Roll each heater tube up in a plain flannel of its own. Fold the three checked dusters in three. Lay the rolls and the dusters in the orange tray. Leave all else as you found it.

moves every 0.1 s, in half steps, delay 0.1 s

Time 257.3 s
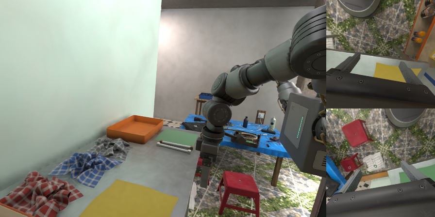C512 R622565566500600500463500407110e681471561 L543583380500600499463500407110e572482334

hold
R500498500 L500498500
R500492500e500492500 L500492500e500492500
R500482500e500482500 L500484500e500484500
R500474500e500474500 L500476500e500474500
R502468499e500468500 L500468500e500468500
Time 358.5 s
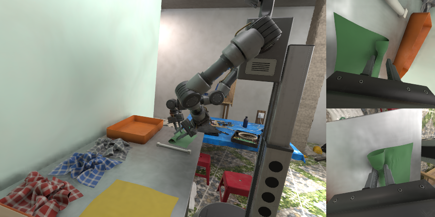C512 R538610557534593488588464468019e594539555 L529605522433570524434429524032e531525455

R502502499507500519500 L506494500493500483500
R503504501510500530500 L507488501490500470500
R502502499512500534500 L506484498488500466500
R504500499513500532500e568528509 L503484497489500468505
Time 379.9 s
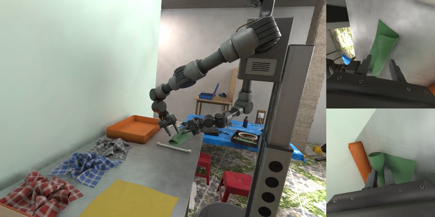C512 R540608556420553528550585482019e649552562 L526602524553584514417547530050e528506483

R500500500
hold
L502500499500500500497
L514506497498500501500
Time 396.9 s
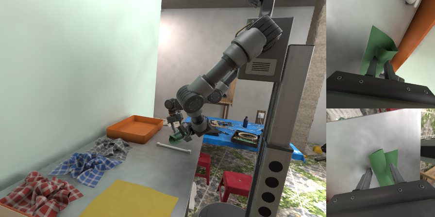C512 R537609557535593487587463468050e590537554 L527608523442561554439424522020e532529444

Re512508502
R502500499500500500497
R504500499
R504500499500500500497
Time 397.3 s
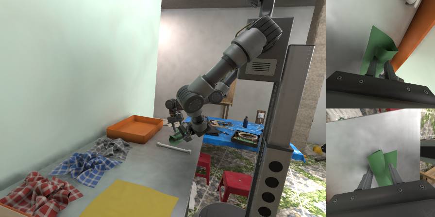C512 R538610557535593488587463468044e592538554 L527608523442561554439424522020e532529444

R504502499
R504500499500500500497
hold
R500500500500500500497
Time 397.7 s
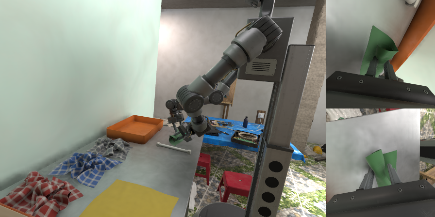C512 R539610556535593488587463469038e593539554 L527608523442561554439424522020e532529444

R500500500
R500500500500500500497
hold
R500500500500500500497
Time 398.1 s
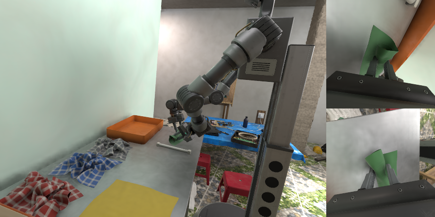C512 R539610556535593488587463469032e593538554 L527608523442561554439424522020e532529444

hold
R500500500500500500497
hold
R500500500500500500497
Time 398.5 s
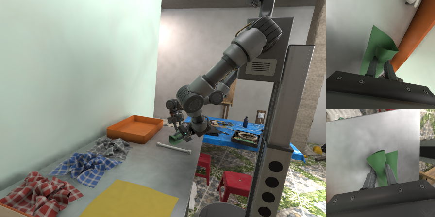C512 R539610556535593488587463469026e593538554 L527608523442561554439424522020e532529444

hold
R500498500500500500497
hold
hold
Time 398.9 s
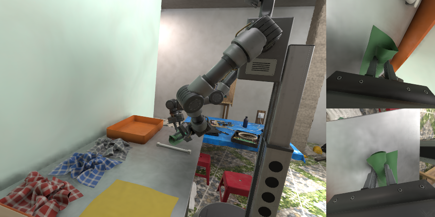C512 R539610556535593488587463469023e593538554 L527608523442561554439424522020e532529444

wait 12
L502500499500500500505
L502498499e504504494
Le506506489
hold
R502500499500500500497 L498498501500500500505
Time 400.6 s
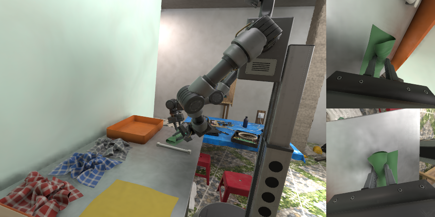C512 R539610556535593488587463469022e593538554 L527608523442562554439424522025e533530442

L498498501
L500498500e507508491
L506496498e508510484
L509496496500500496504e506506483
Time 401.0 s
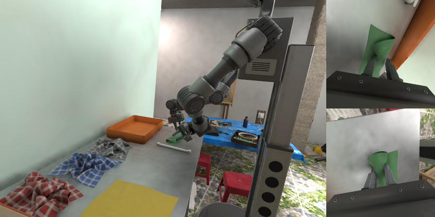C512 R539610556535593488587463469021e593539554 L527607523442562554439424522030e533530442

L515496494499500492500e500500483
L517494493496500491500
L513494495497500493500
Re510506503
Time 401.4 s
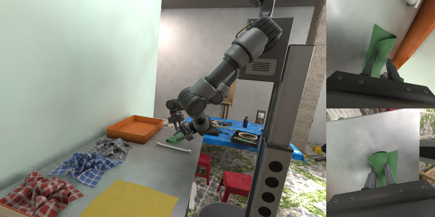C512 R539610556535593488587463469021e593539554 L530606522446566552435428523034e533530438

hold
hold
R500500500
hold
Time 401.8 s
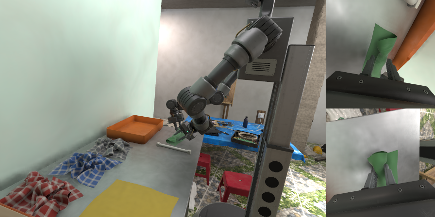C512 R539610556535593488587463469021e594539555 L530606522446566552435428523034e533530437

hold
Re496498510
hold
R502500499502502510500e509504507 L503498501497500493500
R500500500505502517500 L506492500493500481505
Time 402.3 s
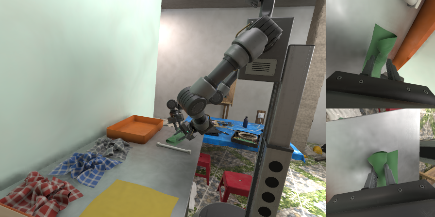C512 R539610556535593488588463469021e594539556 L531606522447566552434428523034e532530437

R503500501508500525500 L507486497491500473500
R502498499511500532500 L507484497489500468500
R502498499512500534500 L506484498488500466500
R502500499510500530500 L502484499488502466509
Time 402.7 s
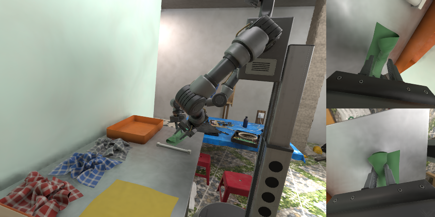C512 R539610556515599494593484466021e607546555 L532603522461579547421445528039e531528428

R501502502511500528500 L502488499487502467500
R501502502511500528500 L499488498487500468506
R500500500509500529500 L499490498487500468500
R500500500510500530500 L500492500487502468500
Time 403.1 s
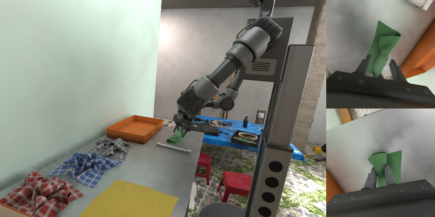C512 R539610556494600503594507466021e619549562 L532600521481589540411467531054e531529430

R500500500509500529500 L499494503487502468500e477482544
R500502500509500529500 L496498501487500467500
R499500498509500529500 L491500504487500467500
R500500500509500529500 L487502505488500466500
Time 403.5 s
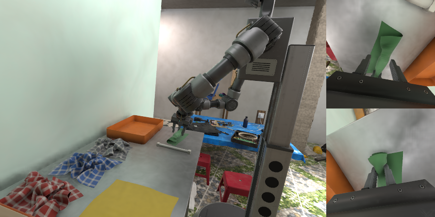C512 R539610556473596510590529467021e627549578 L531599522503595532406491533054e527525439

R500500500510500530500 L487502505489500468500
R502500499509500529500 L489502504487502468500
R503498497509498529500 L489504504487502468500
R503498497509498529500 L489508504487500467500
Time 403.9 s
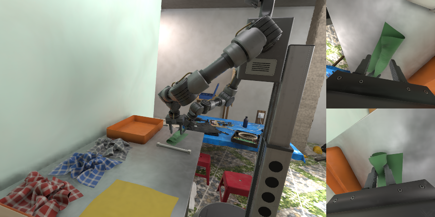C512 R539610556456588516583547469021e625544592 L529600523523594525407514534054e524521448

R503498501511500528500 L492508501488500470500
R503498501511500528500e467492498 L494508500493500477500
R504496499511500532500 L496506500496500489500
R503496497512500534500
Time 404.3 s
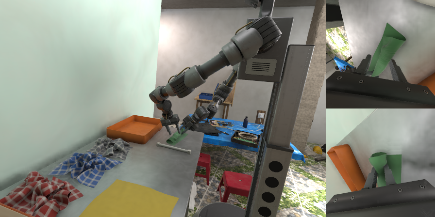C512 R539609556438576522571565474021e617539597 L527601523543589518412536532054e524515464

R502496499512500530500 L499500498500500500500
R501496497510502526500
R500498500507502517500
R500498500
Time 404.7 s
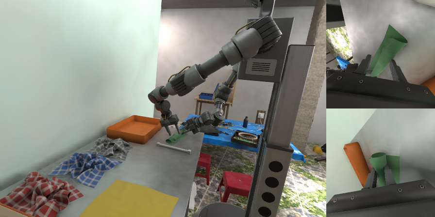C512 R540608556423557528553582481021e616542589 L527602523544588517413538532054e524514466

hold
hold
hold
hold
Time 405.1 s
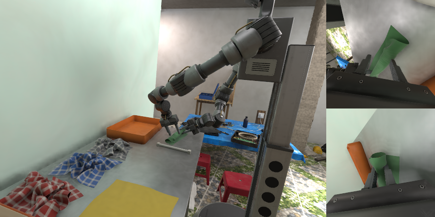C512 R540608556422556528552583481021e616543589 L527602523544588517413538532054e524514466

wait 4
L500498500498500501497
L508496503499500509500
L516494507500502517500
L525494507502502527497e498520451
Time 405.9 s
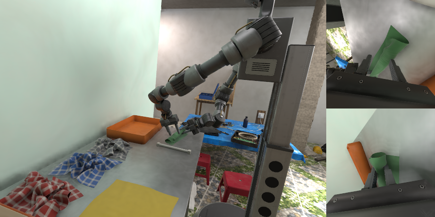C512 R540608556422556528553583481021e616543589 L528601524540590517411534532051e524516462

L528496510502502532500
L529504512503502535497
L525514514505502535500
L519524510504500526497
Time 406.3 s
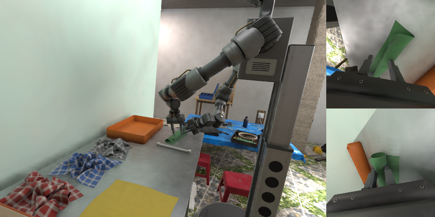C512 R540608556422556528552583481021e616542589 L533601526518597518407512534045e526521455

L514528507503500518500
L506526504501500508497
R500500500 L503524501
L500524500500500500497
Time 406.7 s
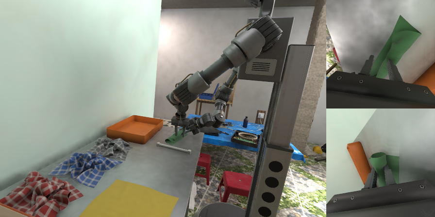C512 R540608556422556528553583481021e616542589 L536607527508598520406500534039e529524454

L500524500
L499518503500500500497
R500500500500500500497 L499514503
L501510502500500500497
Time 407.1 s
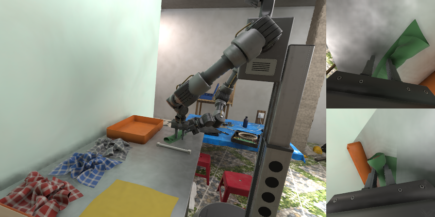C512 R540608556422556528552583481020e616542589 L535611528507598519406500534033e530525455

L502508499
L502506499500500500497
L504506499
L506504498501500497497
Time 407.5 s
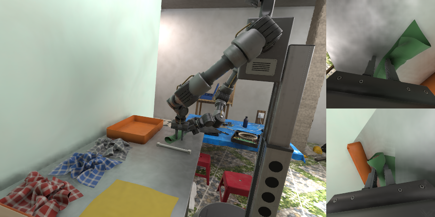C512 R540608556422556528552583480020e616542589 L535612528507598519406500534026e530525455

L507504497
L508504499500500500497
L510504498
R500500500 L514504497499500498497
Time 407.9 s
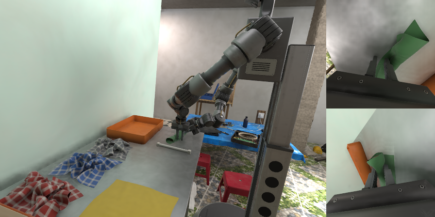C512 R540608556422556528552583481020e616542589 L537612528507598520406499534021e531526454

L516502496
L514504497499500498497
L514504497
L516504496499500498497
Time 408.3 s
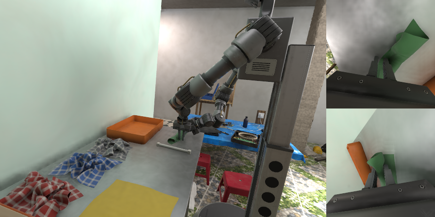C512 R540608556422556528553583481020e616542589 L539612527507598520406500533015e532527454

L516504496
L514504497500500500497
L514504497
L511502496499502498497
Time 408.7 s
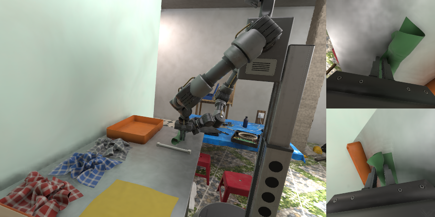C512 R540608556422556528553583481020e616542589 L541612527507598520406499533009e532527453

L511502496
L507504497499500498505
L506504498
hold
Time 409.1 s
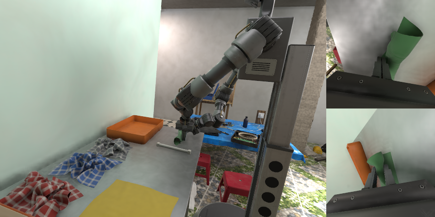C512 R540608556422556528553583482020e616542589 L543612527507598520406500534001e533528453

L502502499
hold
hold
hold
